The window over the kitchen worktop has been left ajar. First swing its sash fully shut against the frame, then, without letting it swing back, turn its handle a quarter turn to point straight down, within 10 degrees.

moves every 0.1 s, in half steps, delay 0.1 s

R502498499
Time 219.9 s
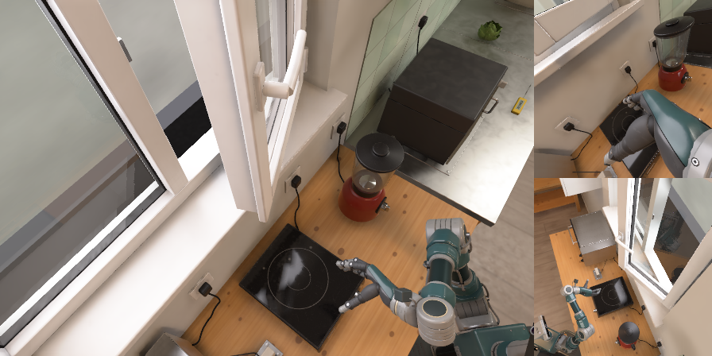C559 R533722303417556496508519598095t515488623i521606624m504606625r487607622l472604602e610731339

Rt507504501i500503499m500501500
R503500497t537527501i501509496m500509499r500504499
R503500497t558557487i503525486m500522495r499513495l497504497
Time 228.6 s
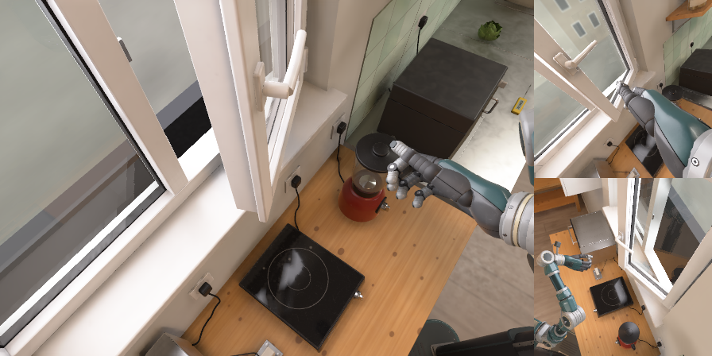C559 R533609304417556496506516599000t564596580i523580605m505584611r487578606l468569591e611618340

R505476541533484501500
R505476543535484501500
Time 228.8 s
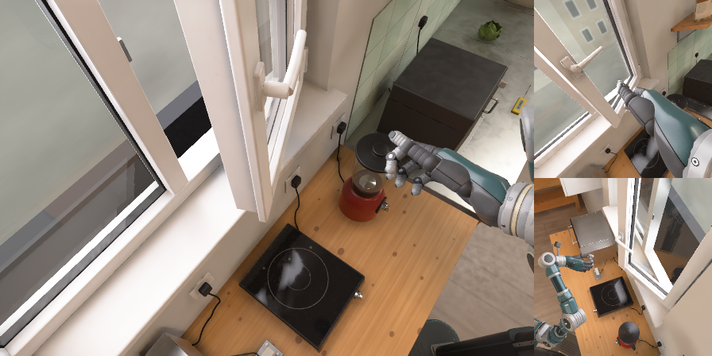C559 R533607308418557498501506600000t564596580i523580605m505584611r487578606l468569591e613619343

R503476542537484502500
R501476542537482502500
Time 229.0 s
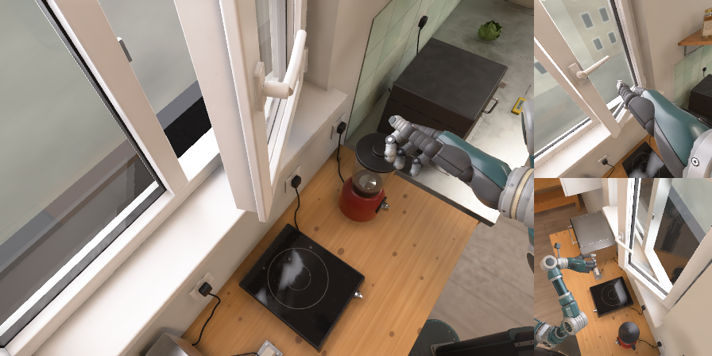C559 R533604313418557500496493600000t564596580i523580605m505584611r487578606l468569591e615619346

R501476542537482502500
R501476542535484501500
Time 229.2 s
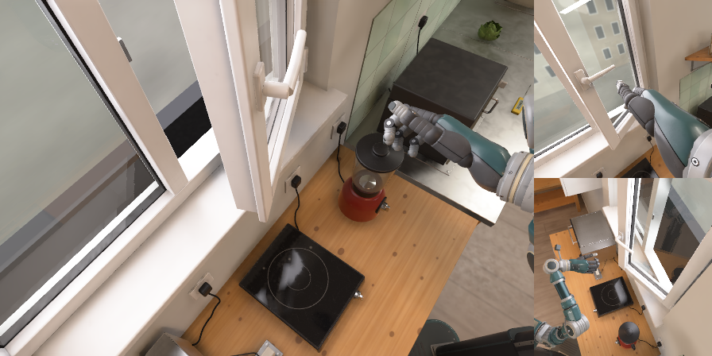C559 R533602318418557502489480597000t564596580i523580605m505584611r487578606l468569591e617621351

R501478542535484501500e506530547
R501478542535484501500e491542549
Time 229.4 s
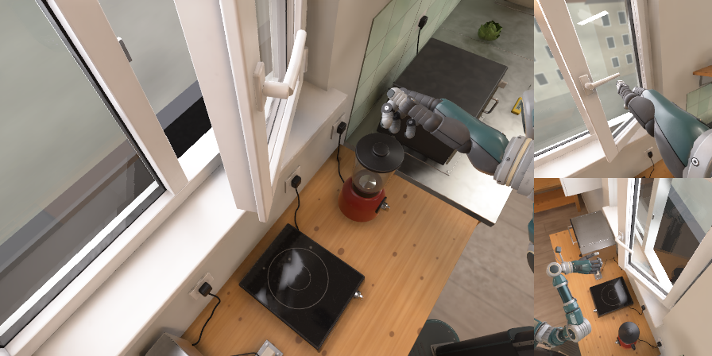C559 R533600322417556505483468593000t564596580i523580605m505584611r487578606l468569591e619623355

R497478543535484501500e484550550
R494478544535484501500e483552547
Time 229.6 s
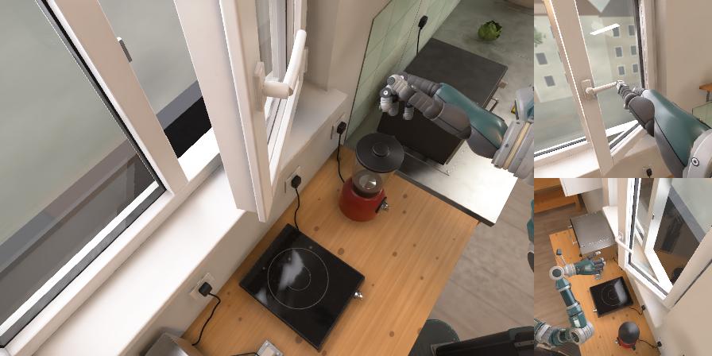C559 R533597327417555507478457587000t564596580i523580605m505584611r487578606l468569591e619626360

R495478542537482502500e484552545
R495478542537482502500e484554543
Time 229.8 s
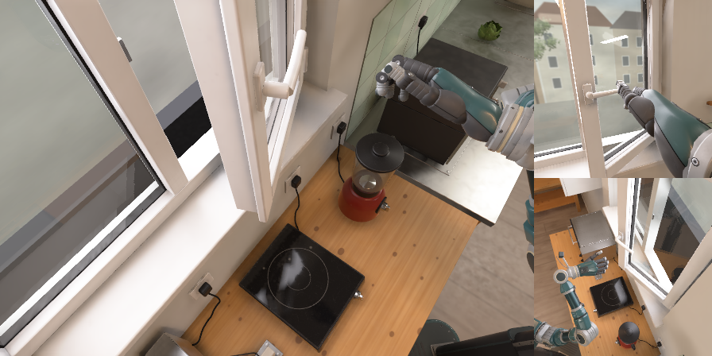C559 R532595332417555509473446580000t564596580i523580605m505584611r487578606l468569591e617631364

R493480542535484501500e491550539
R488480542535484501500e497544534
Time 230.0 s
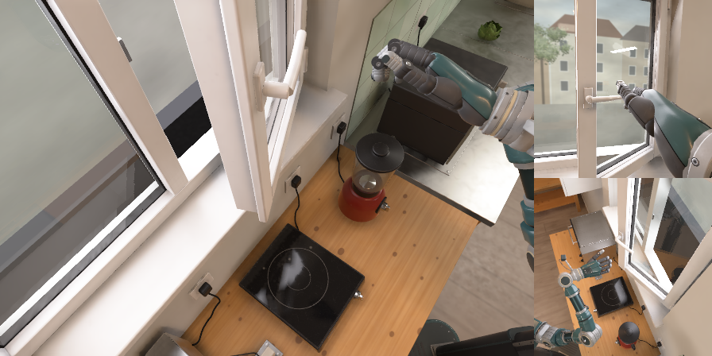C559 R531593337416553510468436570000t564596580i523580605m505584611r487578606l468569591e615636368

R485480539537482502500e496544530
R481482538537482502500e497542528
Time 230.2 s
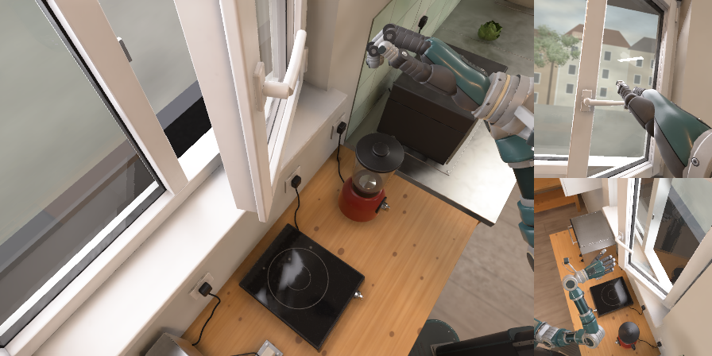C559 R529591341415552512464428559000t564596580i523580605m505584611r487578606l468569591e615640371

R475486537535484501500
R472488536535484501500
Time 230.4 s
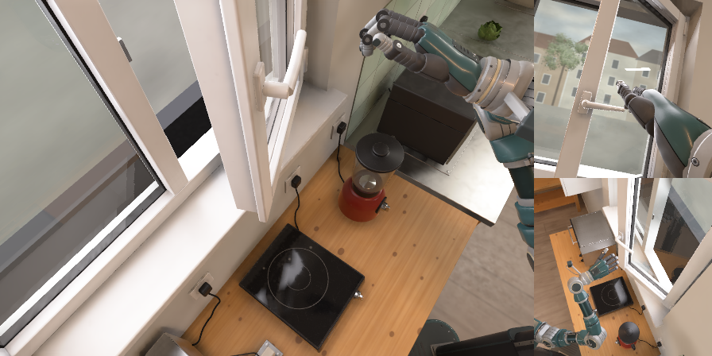C559 R527589346414550513461421547000t564596580i523580605m505584611r487578606l468569591e614644374

R469492529531484502500
R469496521524488502500
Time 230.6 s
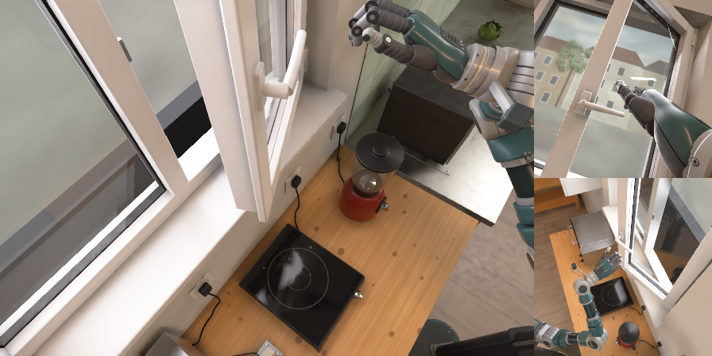C559 R524588350414549514458416534000t564596580i523580605m505584611r487578606l468569591e615647375

R470498512516492502500
R471500509
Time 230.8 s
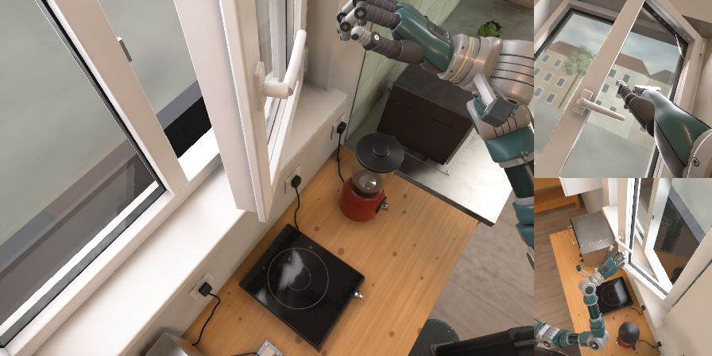C559 R520587353413547514457413524000t564596580i523580605m505584611r487578606l468569591e614649376

R479500502
R492500500500500500500
